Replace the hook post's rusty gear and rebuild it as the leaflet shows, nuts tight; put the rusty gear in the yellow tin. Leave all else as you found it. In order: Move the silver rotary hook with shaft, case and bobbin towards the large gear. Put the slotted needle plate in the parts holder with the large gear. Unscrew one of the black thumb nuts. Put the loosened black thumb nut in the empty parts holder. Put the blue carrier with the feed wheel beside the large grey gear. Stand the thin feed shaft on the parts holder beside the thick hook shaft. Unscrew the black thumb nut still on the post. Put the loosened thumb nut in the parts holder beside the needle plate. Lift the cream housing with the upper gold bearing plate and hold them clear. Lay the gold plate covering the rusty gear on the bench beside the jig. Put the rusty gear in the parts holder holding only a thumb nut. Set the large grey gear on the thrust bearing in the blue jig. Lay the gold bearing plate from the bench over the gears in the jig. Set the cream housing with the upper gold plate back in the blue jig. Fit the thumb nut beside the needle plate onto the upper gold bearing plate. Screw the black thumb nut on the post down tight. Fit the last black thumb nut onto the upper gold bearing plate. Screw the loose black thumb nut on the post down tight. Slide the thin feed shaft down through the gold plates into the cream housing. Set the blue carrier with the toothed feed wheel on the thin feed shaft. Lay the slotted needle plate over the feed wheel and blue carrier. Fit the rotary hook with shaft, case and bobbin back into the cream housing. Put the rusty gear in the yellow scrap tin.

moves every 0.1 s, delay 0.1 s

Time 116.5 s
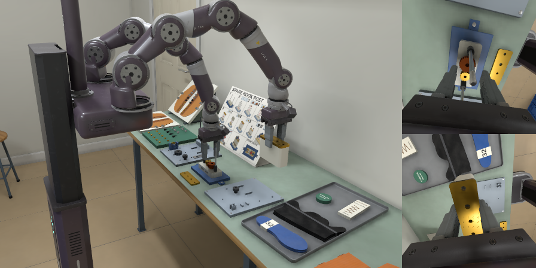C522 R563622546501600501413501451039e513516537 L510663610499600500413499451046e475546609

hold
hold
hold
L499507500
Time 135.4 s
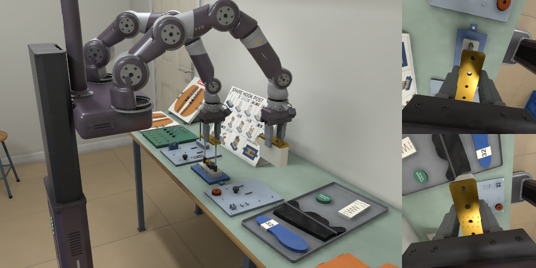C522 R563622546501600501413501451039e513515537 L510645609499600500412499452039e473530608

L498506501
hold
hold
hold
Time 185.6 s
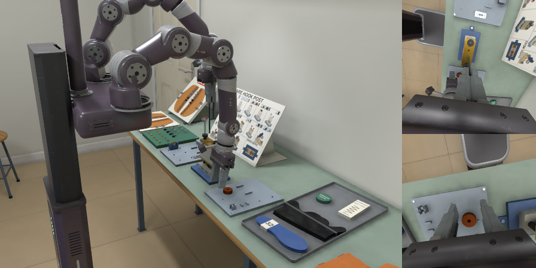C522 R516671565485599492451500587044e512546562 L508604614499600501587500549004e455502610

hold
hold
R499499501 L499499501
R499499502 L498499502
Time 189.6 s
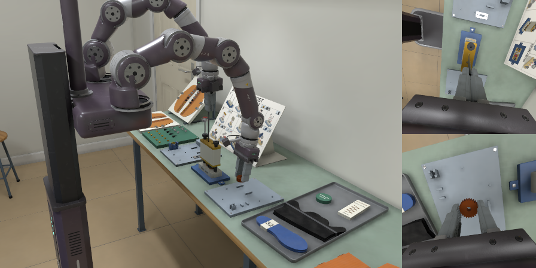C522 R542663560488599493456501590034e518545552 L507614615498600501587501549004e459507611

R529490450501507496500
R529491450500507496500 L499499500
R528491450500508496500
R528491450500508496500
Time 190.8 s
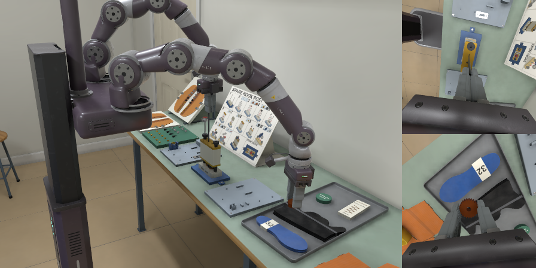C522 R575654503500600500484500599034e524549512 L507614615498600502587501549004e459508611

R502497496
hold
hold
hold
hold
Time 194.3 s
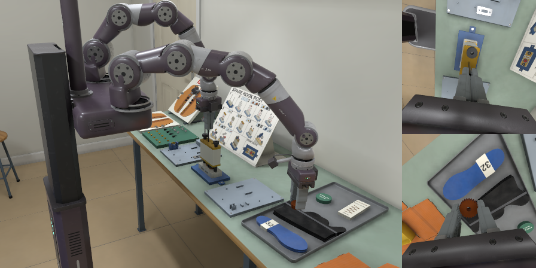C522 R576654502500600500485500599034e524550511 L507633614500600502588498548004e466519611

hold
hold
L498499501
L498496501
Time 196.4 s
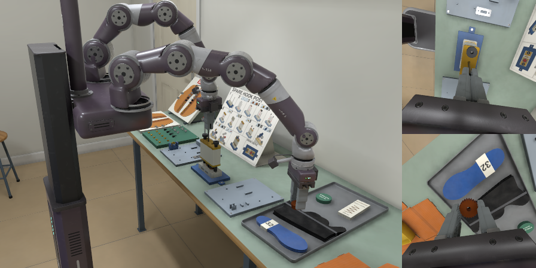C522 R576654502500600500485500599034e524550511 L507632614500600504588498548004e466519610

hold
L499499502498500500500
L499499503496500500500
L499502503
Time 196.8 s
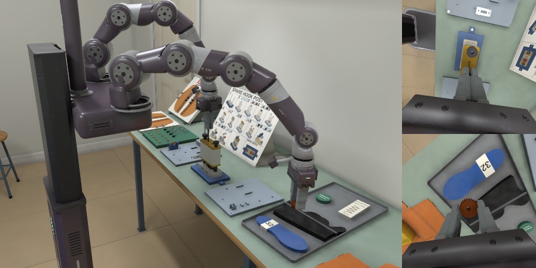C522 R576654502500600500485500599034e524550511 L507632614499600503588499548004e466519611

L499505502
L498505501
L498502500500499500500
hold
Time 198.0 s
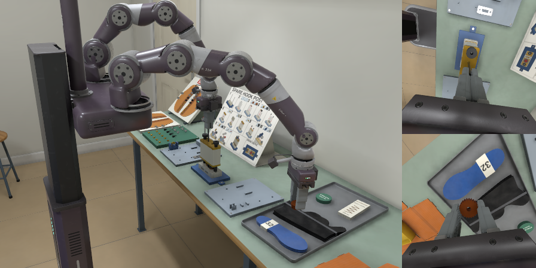C522 R576654502500600500485500599034e524550511 L507632615499600500587500548004e466519612

L500499497504500502500
L500503498503500502500
L499506500
hold
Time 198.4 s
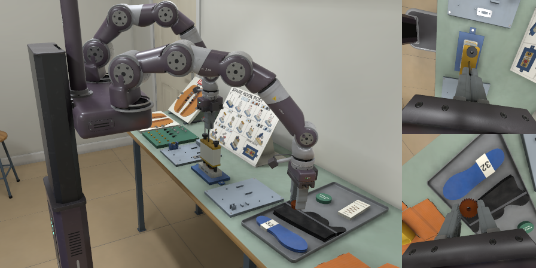C522 R576654502500600500485500599034e524550511 L508633614497600504588501548004e467521610

hold
L498499500
L498495500
hold
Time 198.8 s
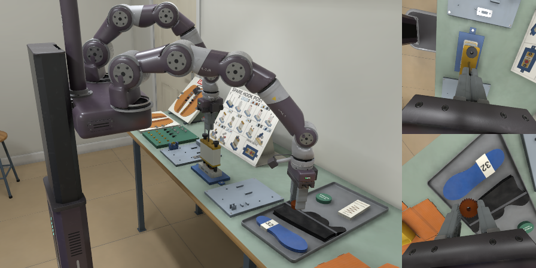C522 R576654502500600500485500599034e524550511 L508633614497600504588501548004e467520610

hold
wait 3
L498499501
hold
hold
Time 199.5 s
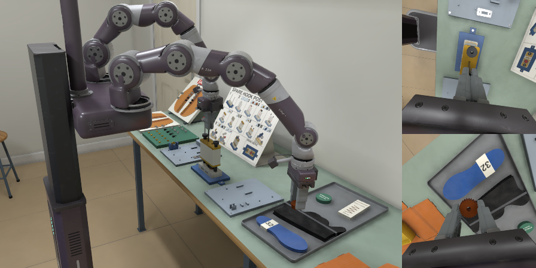C522 R576654502500600500485500599034e524550511 L507632614497600504588501548004e467520610

hold
L498498502498500500500
L499499503496500500500
L499503502
L498506501
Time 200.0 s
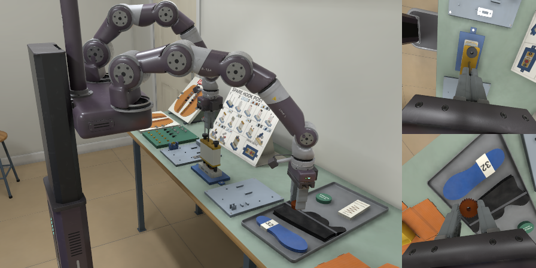C522 R576654502500600500485500599034e524550511 L507632615497600501588503548004e467520612

hold
hold
L498498501
L498495501
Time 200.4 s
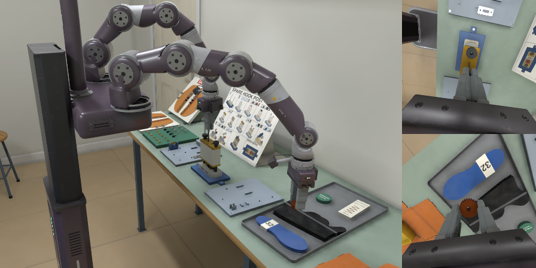C522 R576654502500600500485500599034e524550511 L507633615497600501588502548004e467520612

hold
L498497500
hold
hold
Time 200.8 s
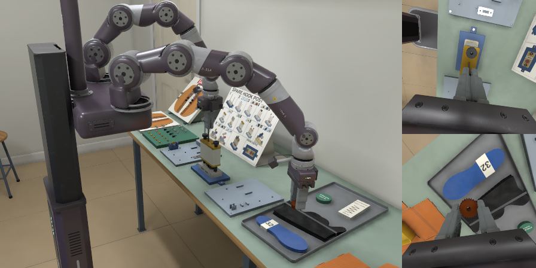C522 R576654502500600500485500599034e524550511 L507632615497600501588502548004e466520612

L499499500501500501500
L499500499502500501500
L499503499
L498505500
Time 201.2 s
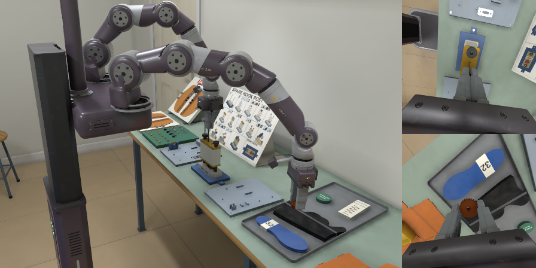C522 R576654502500600500485500599034e524550511 L507632615496600503588502548004e467520611

L498504501
hold
hold
hold
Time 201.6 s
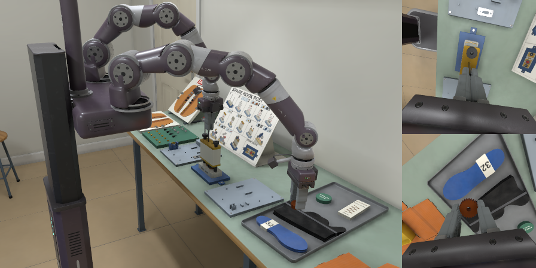C522 R576654502500600500485500599034e524550511 L507633615496600503588502548004e467521611

L498498500
L498495500
hold
L498497501
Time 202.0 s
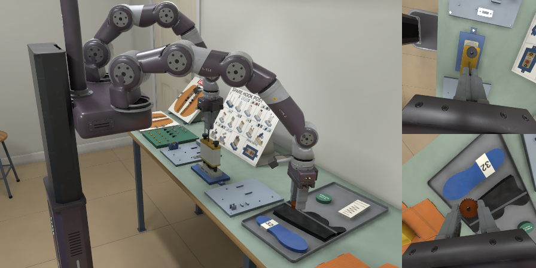C522 R576654502500600500485500599034e524550511 L507632614496600503588502548004e467520611

hold
hold
L497499500500500497500
L495499501499500494500
L495502501499500494500
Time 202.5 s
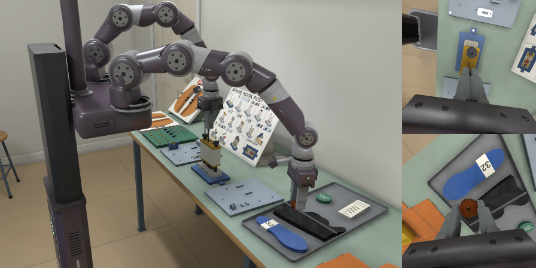C522 R576654502500600500485500599034e524550511 L507632615499600503588500548004e466519611

L497505501
hold
hold
L499498500
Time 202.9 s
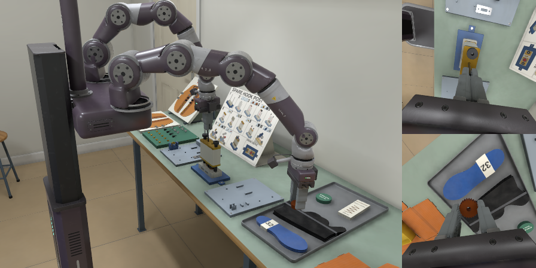C522 R576654502500600500485500599034e524550511 L506633615503600502588497548004e465519611

L498495500
L498494501
hold
hold
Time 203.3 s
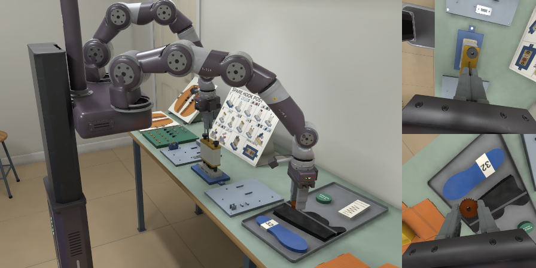C522 R576654502500600500485500599034e524550511 L506632615502600502588497548004e465518611

L499499500
hold
hold
L499499499502500501500
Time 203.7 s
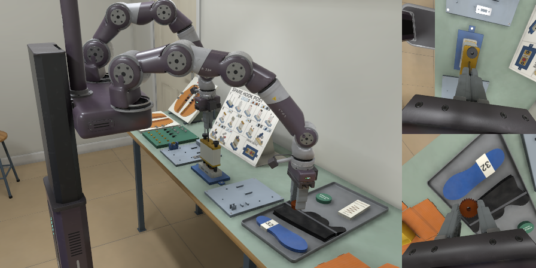C522 R576654502500600500485500599034e524550511 L507632615502600502588497548004e465518611

L499500498504500502500
L499503498
L499506500
L498504501500500500500
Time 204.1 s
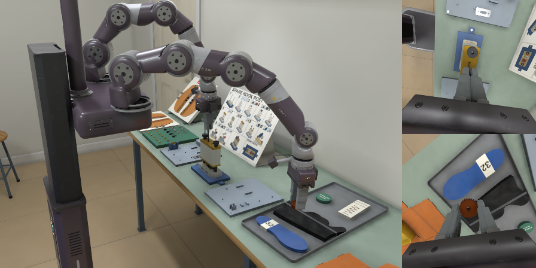C522 R576654502500600500485500599034e524550511 L507633614501600506588497548004e466519609

hold
hold
hold
L498498500
L498495500
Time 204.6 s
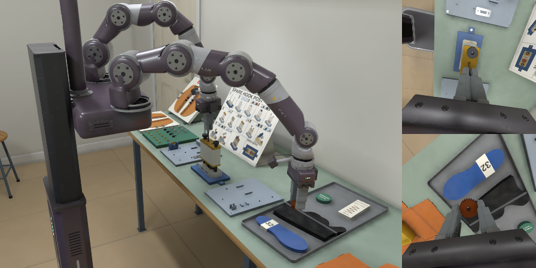C522 R576654502500600500485500599034e524550511 L507633614501600506588497548004e466519609

L498494500
hold
hold
hold
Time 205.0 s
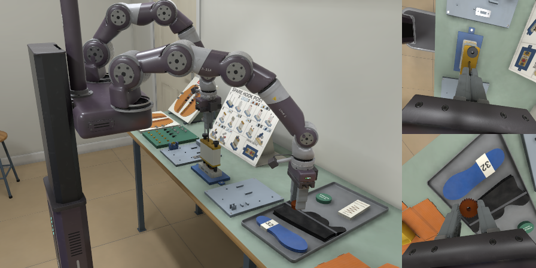C522 R576654502500600500485500599034e524550511 L507632614501600506588497548004e465518609

L499499503496500501500
L499500505493500501500
L499503505494500500500
L499505503
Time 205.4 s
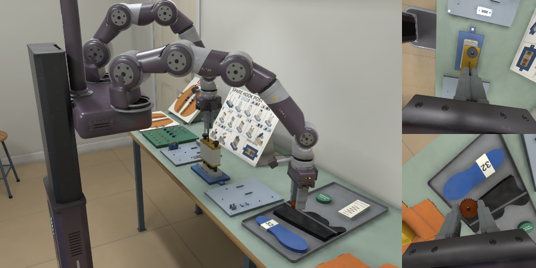C522 R576654502500600500485500599034e524550511 L507632615500600500588501548004e466519612

L498504500
hold
hold
hold
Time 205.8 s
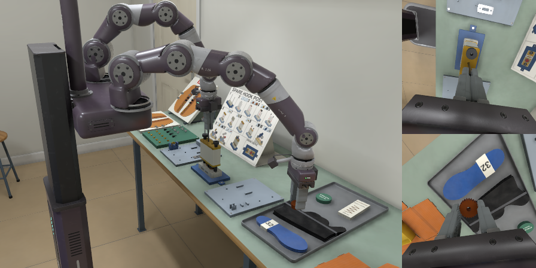C522 R576654502500600500485500599034e524550511 L507633615500600499588500548004e466520612

L498498501
L498495501
L498494501
L498496500
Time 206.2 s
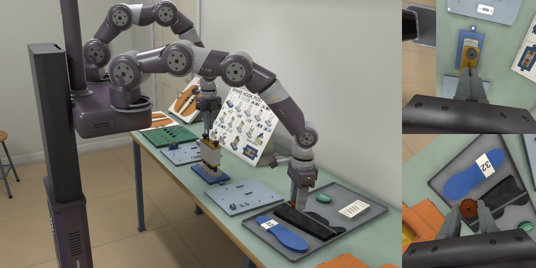C522 R576654502500600500485500599034e524550511 L507632615500600499588501548004e466519613

hold
hold
L500499498504500502500
L501500496507500504500
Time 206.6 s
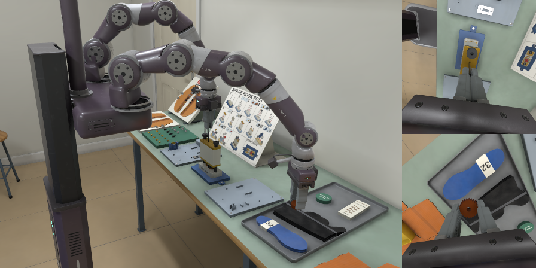C522 R576654502500600500485500599034e524550511 L507632615500600499588501548004e466519612

L500503496506500503500
L499506499
hold
L498501501
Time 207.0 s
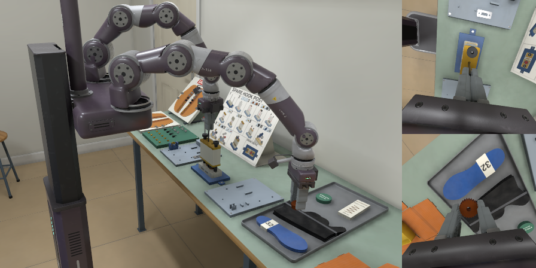C522 R576654502500600500485500599034e524550511 L508633614496600506588501548005e467521609

hold
hold
L498498500
L498495500
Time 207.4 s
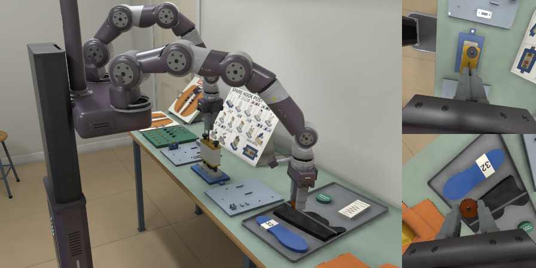C522 R576654502500600500485500599034e524550511 L507633614496600506588501548004e467521609

L498494500
hold
hold
hold
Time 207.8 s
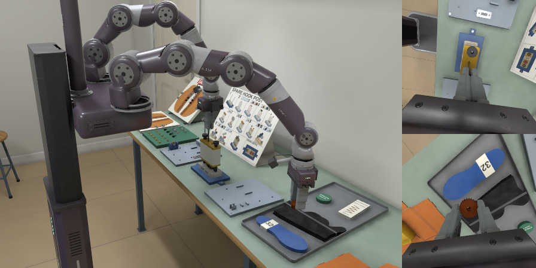C522 R576654502500600500485500599034e524550511 L507632614496600506588500548004e467520609

L499499503496500500500
L499500505493500500500
L499503505494500500500
L498505502
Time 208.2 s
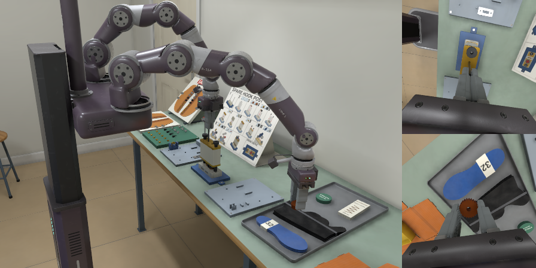C522 R576654502500600500485500599034e524550511 L508632615496600499588504548004e467520612

L498504500
hold
hold
hold
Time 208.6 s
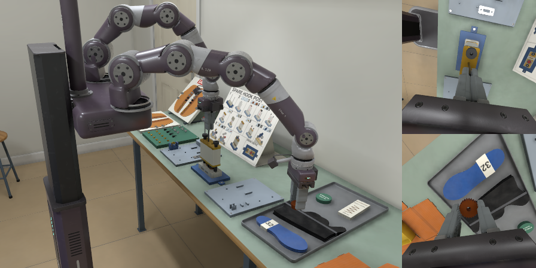C522 R576654502500600500485500599034e524550511 L508633615496600499588504548004e467521612

L498504500501500499500
L497507499502500498500
L497510499
L497512500
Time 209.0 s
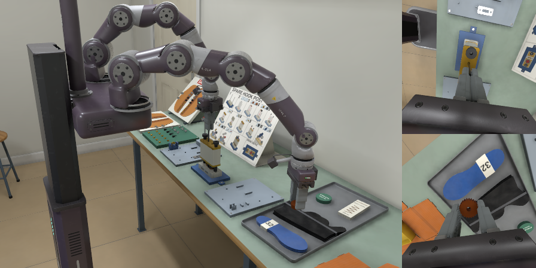C522 R575653502500600500485500599034e524550511 L507633615498600501588501548005e467521612

L497513501
hold
hold
hold
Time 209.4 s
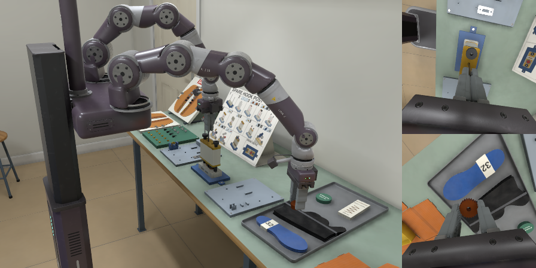C522 R576654502500600500485500599034e524550511 L507634615497600501588502548005e468522612

L497505500
L497502500
L498501501
hold
hold
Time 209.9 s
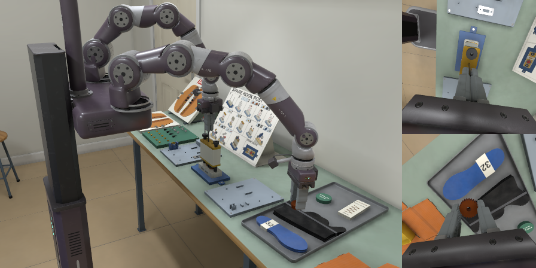C522 R576654502500600500485500599034e524550511 L507634615497600500588502548004e467521612

hold
L498501500
L498502500501499499500
L498505500
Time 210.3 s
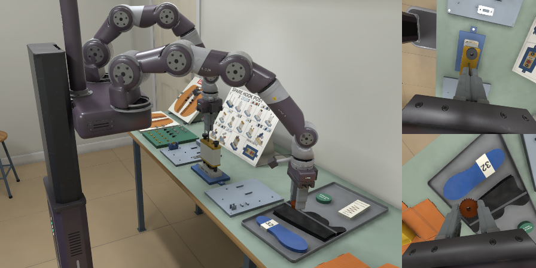C522 R576654502500600500485500599034e524550511 L507634615498600501588502548004e467521612

L498508500
hold
hold
hold
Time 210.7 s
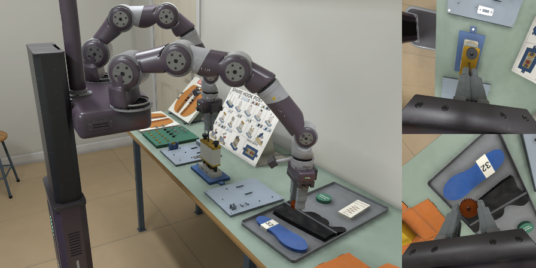C522 R575653502500600500485500599034e524550511 L507634615498600501587501549005e468521611

L497505501
L497502501
L498501501
hold
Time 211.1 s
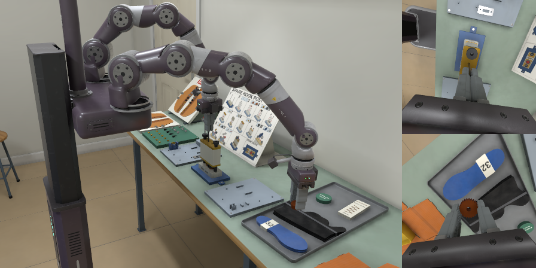C522 R576654502500600500485500599034e524550511 L507634615498600501587501549005e467521611

hold
hold
L498501500
L498502500501500499500
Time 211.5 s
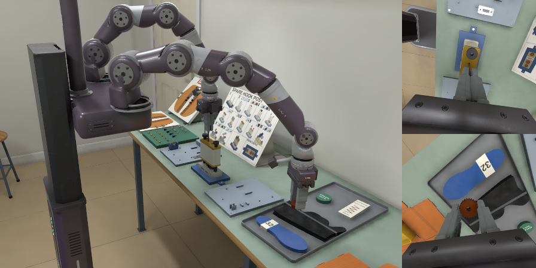C522 R576653502500600500485500599034e524550511 L507634615498600501587501549004e467521611

L498505500
L498508500
hold
hold
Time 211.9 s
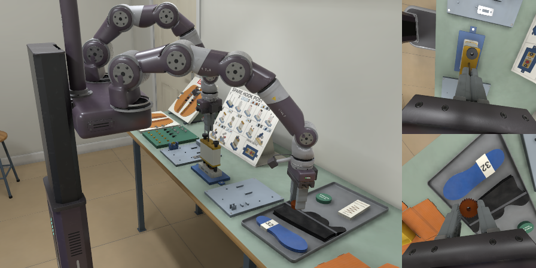C522 R575653502500600500485500599034e524550511 L507634615499600502587500549005e467521611

hold
L498505501
L498502501
L498501500
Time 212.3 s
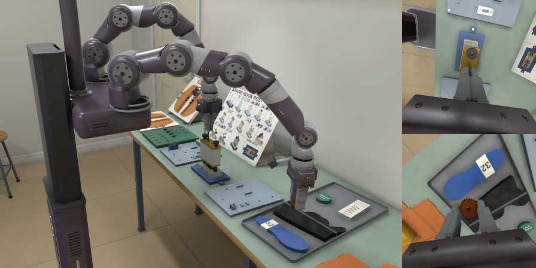C522 R576654502500600500485500599034e524550511 L507634615499600502587500549005e467521611

hold
hold
hold
L498501500500500501500
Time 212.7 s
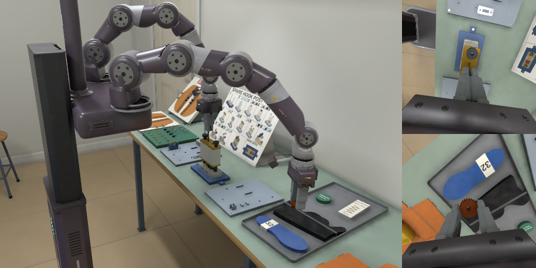C522 R576654502500600500485500599034e524550511 L507634615499600502587500549004e467521611

L499502500
L499505501
L498508501
hold
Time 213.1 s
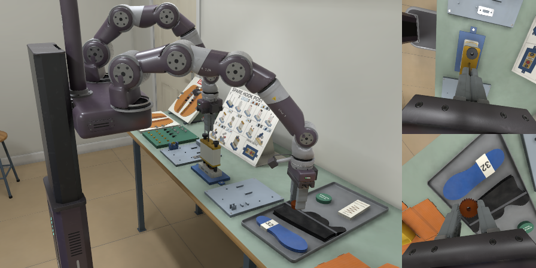C522 R576653502500600500485500599034e524550511 L507634615497600502587501549004e468521611

hold
hold
hold
L498505500
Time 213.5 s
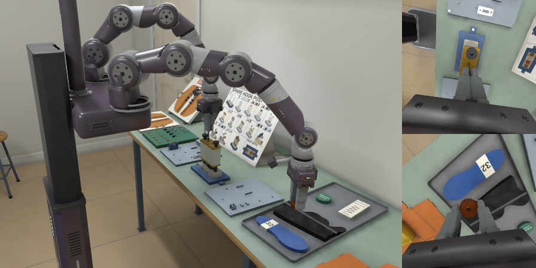C522 R576654502500600500485500599034e524550511 L507634615498600502587501549004e468522611

L497502500
L498501500
hold
hold
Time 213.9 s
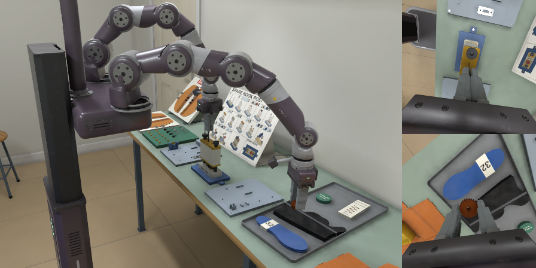C522 R576654502500600500485500599034e524550511 L507634615497600502587502549004e467521611

L497501501500500499500
L497502501499500498500
L497505501499500498500
L498508501
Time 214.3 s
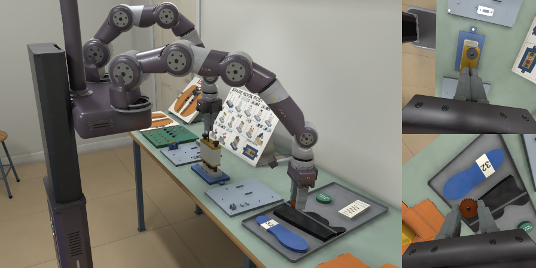C522 R576653502500600500485500599034e524550511 L507634615499600501587500548004e467521611

hold
hold
hold
hold
